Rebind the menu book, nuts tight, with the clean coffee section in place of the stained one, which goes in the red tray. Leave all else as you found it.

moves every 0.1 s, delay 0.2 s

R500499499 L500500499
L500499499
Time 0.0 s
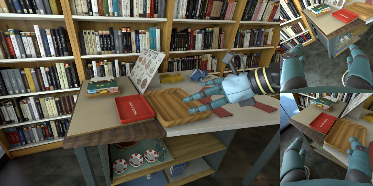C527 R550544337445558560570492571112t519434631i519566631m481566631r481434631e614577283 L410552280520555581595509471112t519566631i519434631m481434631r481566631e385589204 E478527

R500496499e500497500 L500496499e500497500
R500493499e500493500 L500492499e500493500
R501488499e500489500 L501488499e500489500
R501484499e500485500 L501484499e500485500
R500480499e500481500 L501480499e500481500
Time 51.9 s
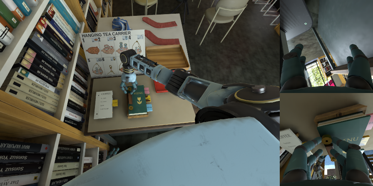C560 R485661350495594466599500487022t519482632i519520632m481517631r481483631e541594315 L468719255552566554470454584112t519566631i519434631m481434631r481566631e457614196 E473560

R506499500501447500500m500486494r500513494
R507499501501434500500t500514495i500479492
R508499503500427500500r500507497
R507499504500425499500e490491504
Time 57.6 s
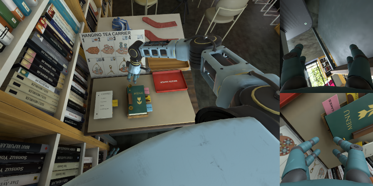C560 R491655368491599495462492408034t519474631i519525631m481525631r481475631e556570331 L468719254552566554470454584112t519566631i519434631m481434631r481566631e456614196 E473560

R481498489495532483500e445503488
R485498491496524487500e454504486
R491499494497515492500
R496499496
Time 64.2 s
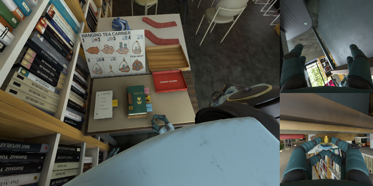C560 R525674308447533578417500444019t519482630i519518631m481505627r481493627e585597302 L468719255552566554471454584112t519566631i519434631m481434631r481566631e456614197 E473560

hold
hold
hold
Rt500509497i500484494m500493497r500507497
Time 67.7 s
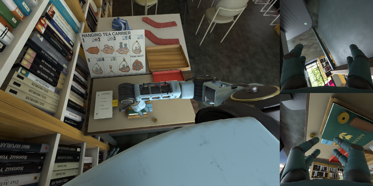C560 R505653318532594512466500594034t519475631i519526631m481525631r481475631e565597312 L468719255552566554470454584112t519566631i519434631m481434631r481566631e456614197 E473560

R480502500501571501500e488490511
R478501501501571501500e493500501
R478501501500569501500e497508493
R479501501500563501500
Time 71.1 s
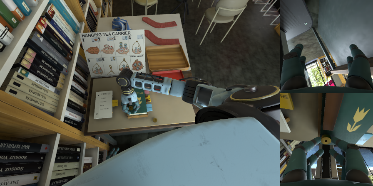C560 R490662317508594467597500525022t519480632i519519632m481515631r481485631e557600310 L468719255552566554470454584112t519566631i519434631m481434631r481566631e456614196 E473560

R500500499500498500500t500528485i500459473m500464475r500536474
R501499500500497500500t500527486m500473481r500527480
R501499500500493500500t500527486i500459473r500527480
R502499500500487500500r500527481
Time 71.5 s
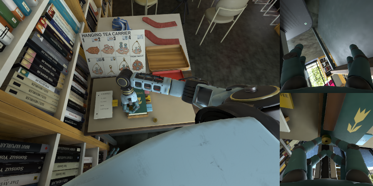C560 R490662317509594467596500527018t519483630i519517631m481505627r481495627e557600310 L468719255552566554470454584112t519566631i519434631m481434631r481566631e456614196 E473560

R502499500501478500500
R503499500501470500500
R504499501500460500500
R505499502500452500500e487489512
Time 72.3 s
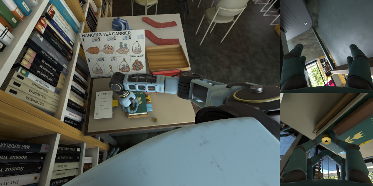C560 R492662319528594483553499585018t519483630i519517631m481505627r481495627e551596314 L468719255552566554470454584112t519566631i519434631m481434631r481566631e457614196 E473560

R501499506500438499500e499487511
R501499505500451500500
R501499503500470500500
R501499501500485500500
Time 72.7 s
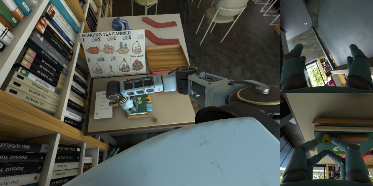C560 R493662322533594508478499598018t519483630i519517631m481505627r481495627e549592319 L468719255552566554470454584112t519566631i519434631m481434631r481566631e457614196 E473560

hold
hold
hold
R501499501500488500500t499524488i500461476m500476483r500524483
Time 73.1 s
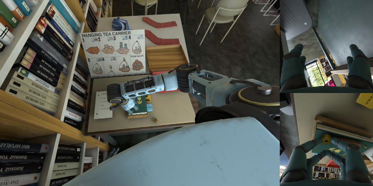C560 R493661323531594515460499591018t519483630i519517631m481505627r481495627e549590320 L468719255552566554470454584112t519566631i519434631m481434631r481566631e457614196 E473560

R500499502500474500500t499521491i500466481m500480488r500520487
R498499503500454500500t500518493i500469484m500483491r500517490
R497499504500440499500t500517494i500471486m500486492r500515492
R495499504500429499500t500516494i500473487m500487493r500513493e515478514
R494499503500425499500t500515495i500474488m500488494r500512494e519474516
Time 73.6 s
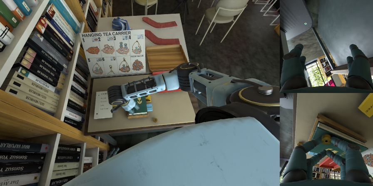C560 R492661324525594524433499574019t519483630i519518631m481505627r481495627e552588322 L468719255552566554470454584112t519566631i519434631m481434631r481566631e457614196 E473560

R494499502500424499500t500514495i500475489m500489494r500511494e522472515
R494499500500424499500i500476489m500490495r500511495e524472514
R494499498500424499500t499513495r500510495e524471512
R494499496500424499500i501477490m500491495e522470511
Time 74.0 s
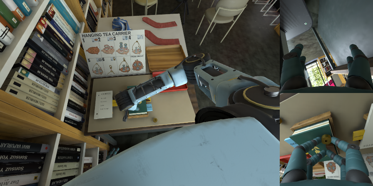C560 R489662325503594535400500510019t519482631i519518631m481506627r481494627e556582326 L468719255552566554470454584112t519566631i519434631m481434631r481566631e457614197 E473560

R495499495500424499500e517467511
R496499494500424500500t500513496r500510495e509463512
R497499493499423500500m500491496e502464511
R498499492499424500500t500512496r500509495e493467510
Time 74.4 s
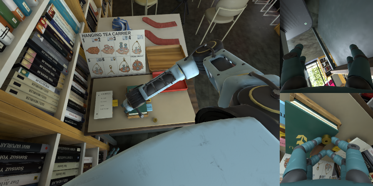C560 R486662324477594526428501431019t518482630i519518631m481506627r481494628e563572330 L468719255552566554470454584112t519566631i519434631m481434631r481566631e456614197 E473560

R500499492500427500500
R501498493500430500500e476472508
R502498494501432500500e485492503
R503499494500431500500e492509499
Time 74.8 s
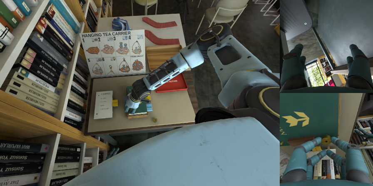C560 R485662321466594498506500400019t518482631i519517631m481506628r481494628e562561333 L468719255552566554470454584112t519566631i519434631m481434631r481566631e456614197 E473560

R504499494500436500500e493515498
R504499495499445501500e493517497
R503498496499461501500e496515497
hold
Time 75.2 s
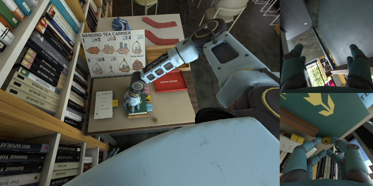C560 R486662319478594476574501433019t518482631i519517631m481506628r481494627e557560334 L468719255552566554470454584112t519566631i519434631m481434631r481566631e456614197 E473560

R501499498500491500500
hold
hold
hold
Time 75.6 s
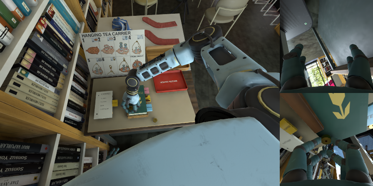C560 R487661317486594469592500461019t518482631i519517631m481506628r481494627e556564332 L468719254552566554470454584112t519566631i519434631m481434631r481566631e456614196 E473560

Rt500509497i500484494m500494497r500506497
R499498499500503500500t500503499i500495498m500498499r500502499
R499496500500513500500t500499500i500501500m500501500r500499500
R498493501500527500500t500497500i500503500m500503500r500497500
R497492503501545500500t500495500i500505500m500507501r500493501
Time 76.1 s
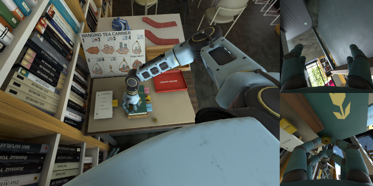C560 R487661317487594469592500461020t518481631i519518631m481506628r481494628e556564333 L468719255552566554470454584112t519566631i519434631m481434631r481566631e456614196 E473560

R496493504501560500500t500495500m500511502r500489502e519490500
R497495505500570501500t500498500m500512503r500488503
R497497505499575501500t500501500i500501500m500510502r500490502
R498499505499576502500
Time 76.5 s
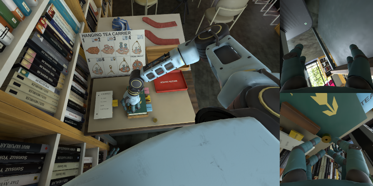C560 R486660319475594478568501427030t518476631i519522631m481512629r481488629e561562333 L468719254552566554470454584112t519566631i519434631m481434631r481566631e456614196 E473560

R499499506500576501500m500504501
R501499508501577501500
R503499508501577501500
R505499507501577502500r500499501
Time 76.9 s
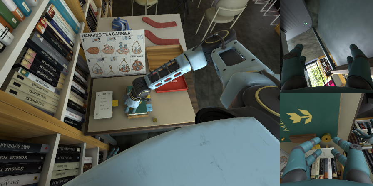C560 R485659321467594503491500400030t518477631i519523631m481521631r481479631e567567330 L468719255552566554470454584112t519566631i519434631m481434631r481566631e456614197 E473560

R506499505501577501500e482531490
R507500503501577501500e476529490
R508500500501577500500e472528489
R508500498501576500500e472527487
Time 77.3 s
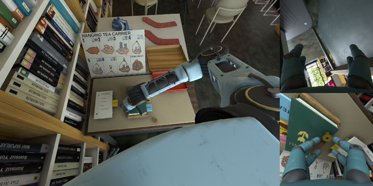C560 R487659325480594528418500443030t518477631i519523631m481522631r481477631e566578326 L468719255552566554470454584112t519566631i519434631m481434631r481566631e456614197 E473560

R508499496500576500500
R508499495500576500500
R507499494500576500500
R506500493500576500500
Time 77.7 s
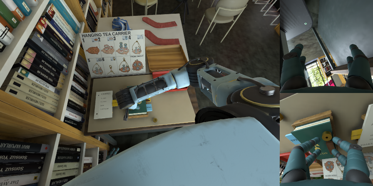C560 R490659325509594533404499527030t518477631i519523631m481522631r481477631e557587322 L468719255552566554470454584112t519566631i519434631m481434631r481566631e456614197 E473560

R504500491501576500500e485518484
R503500491501576500500e489515485
R501500490500575500500e494514486
R499500491500575500500
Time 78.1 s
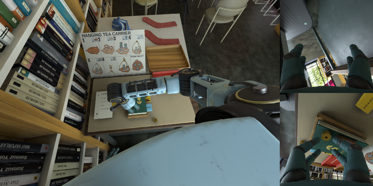C560 R493659323531594514459500591030t518477631i519523631m481522631r481477631e551594317 L468719255552566554470454584112t519566631i519434631m481434631r481566631e457614197 E473560

R498500492500575500500
R496501493500575500500
R495504494500573500500
R495507495501563500500
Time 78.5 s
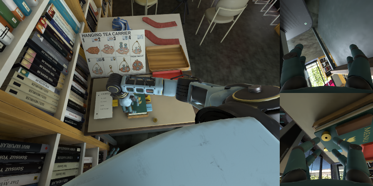C560 R492659319530594486543500590030t518477631i519523631m481522631r481477632e550599311 L468719255552566554470454584112t519566631i519434631m481434631r481566631e457614196 E473560

R496508497501550500500e513510485
R498506498501531500500
hold
R500500499500505500500
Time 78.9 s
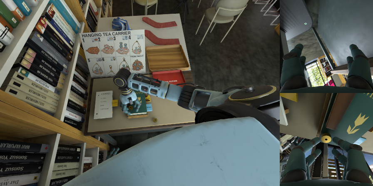C560 R490661317512594469593500536030t518477631i519523631m481522631r481477632e554604305 L468719255552566554470454584112t519566631i519434631m481434631r481566631e456614197 E473560

hold
hold
hold
R500500499500499500500t500505500i500494500m500495500r500506500
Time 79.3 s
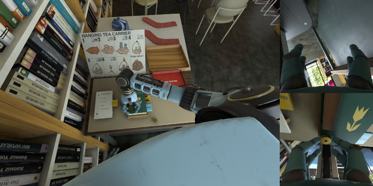C560 R490662317508594467597500523030t518477631i519523631m481522631r481477631e555605304 L468719255552566554470454584112t519566631i519434631m481434631r481566631e456614197 E473560

hold
R499500499500498500500t500505500i500494500m500495500r500506500
R500499499500496500500t500501499i500498499m500499499r500502499
R502499499500486500500t500505498i500491497m500493497r500508497
R503499500500474500500t500510496i500483493m500486494r500514494
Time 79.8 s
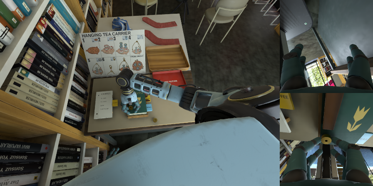C560 R490662317508594467597500524023t518481631i519520632m481518631r481482632e555605304 L468719255552566554470454584112t519566631i519434631m481434631r481566631e456614197 E473560

R504499502501455500500t500513495i500479491m500482493r500518492
R505499503501440500500r500513494
R505499505500430500500t500513496
R505499506500426500500i500480492m500493497e490484519
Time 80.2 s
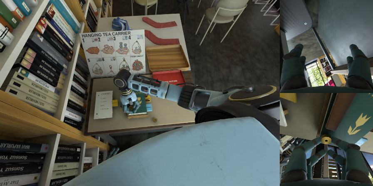C560 R490662317516594470588500548020t518482630i519518631m481507627r481494627e553603306 L468719255552566554470454584112t519566631i519434631m481434631r481566631e456614197 E473560

R504499507500425499500
R502499507500424499500
R500499507500424499500
R499499507500425499500
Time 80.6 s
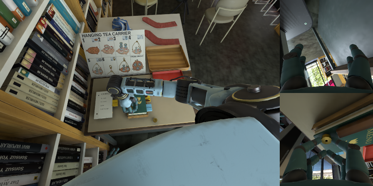C560 R492662320533594492525499597020t518482631i519518631m481506627r481494627e549599312 L468719255552566554470454584112t519566631i519434631m481434631r481566631e456614197 E473560

R497499506500425499500e513481518
R496499505500425499500e517479519
R495499504499425499500e520477519
R494499503499425499500e523476517
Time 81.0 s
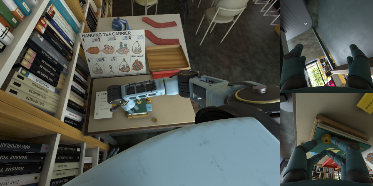C560 R492662323528594521442499582020t518483631i519518631m481506627r481494627e551594317 L468719255552566554470454584112t519566631i519434631m481434631r481566631e456614197 E473560

R493499501500425499500e525474516
R493499499500424499500
R493499497500424499500
R494499496500424499500
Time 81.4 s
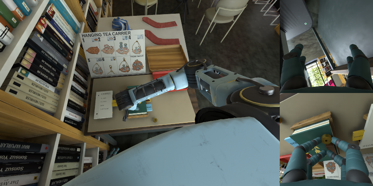C560 R489661325503594535400500509020t518483631i519518631m481506627r481494627e558586323 L468719255552566554470454584112t519566631i519434631m481434631r481566631e456614196 E473560

R494499494499425500500e519468512
R495499493499425500500e511465513
R497499492499425500500
R499499492500425500500
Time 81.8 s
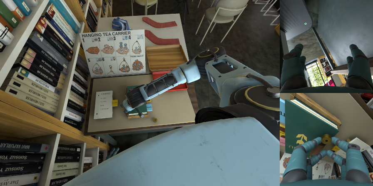C560 R486661324476594525429501430019t518483631i519518631m481506627r481494627e566576327 L468719255552566554470454584112t519566631i519434631m481434631r481566631e456614197 E473560

R500499492500425500500
R502499493501425500500e476472511
R503499494501425499500e479488506
R504499494500426500500
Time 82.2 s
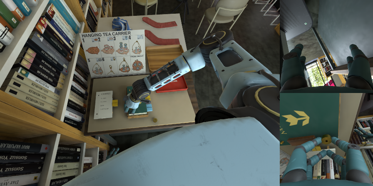C560 R485661320466594498507500400019t518482631i519518631m481506627r481494627e565565331 L468719255552566554470454584112t519566631i519434631m481434631r481566631e456614196 E473560

R504498495499436500500
R504498496499449500500
R503499497499469500500
hold
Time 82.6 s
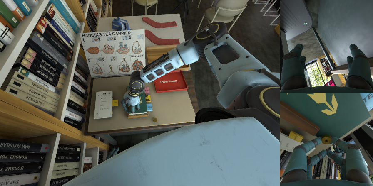C560 R486661318479594475579501438019t518482631i519518631m481506627r481494627e558562333 L468719255552566554470454584112t519566631i519434631m481434631r481566631e457614197 E473560

R500499498500495500500
R500499499
hold
hold
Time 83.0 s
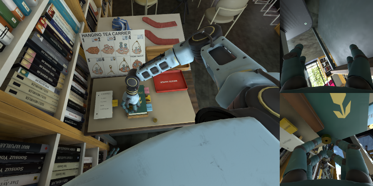C560 R487661317486594469592501461020t518482631i519518631m481506627r481494627e556564333 L468719255552566554470454584112t519566631i519434631m481434631r481566631e457614196 E473560

Rt500506498i500489497m500497499r500504499
R500498499500503500500t500499500i500499500m500501500r500501500
R499495500500513500500t500498500i500502500m500502500r500498500
R498493501500526500500t500496500i500504500m500504500r500496500e510491501
R497492503500545500500t500496500i500504499m500504500r500495500
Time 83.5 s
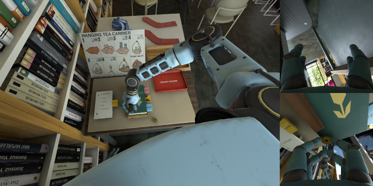C560 R487661317486594469592501460022t518481631i519519632m481508627r481494627e556564333 L468719255552566554470454584112t519566631i519434631m481434631r481566631e457614196 E473560

R496493504500560500500t500497500
R497496505500571500500t500499500i500501500m500508502r500491502
R497497505500575501500m500509503r500490503
R498498505500576501500m500509503r500490503
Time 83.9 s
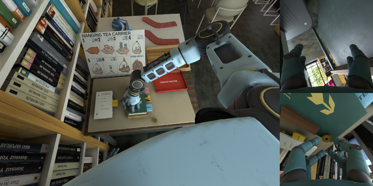C560 R486659319473594480561501420030t518477631i519523631m481511627r481489627e560561333 L468719255552566554471454584112t519566631i519434631m481434631r481566631e456614197 E473560

R499499506500576502500m500507502
R501499508500577502500r500496501
R503499508501577502500
R505499507501577501500e489532490
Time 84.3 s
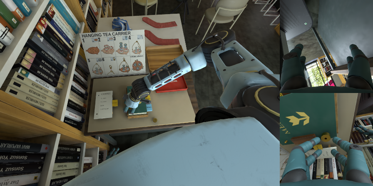C560 R485659322467594507480500402030t518477631i519523631m481521630r481479630e566566331 L468719255552566554470454584112t519566631i519434631m481434631r481566631e456614197 E473560

R506499505501577501500e481531490
R507500503501577500500e475530490
R508500500501577500500e473529488
R508500498500576500500e473528487
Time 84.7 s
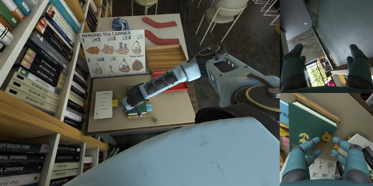C560 R487658325483594530412500453030t518477631i519523631m481522630r481478631e565577327 L468719255552566554470454584112t519566631i519434631m481434631r481566631e456614197 E473560

R508499497500576500500e474526485
R508499495500576500500e476525484
R507499493501576500500e479522484
R506500492501576500500e482521484
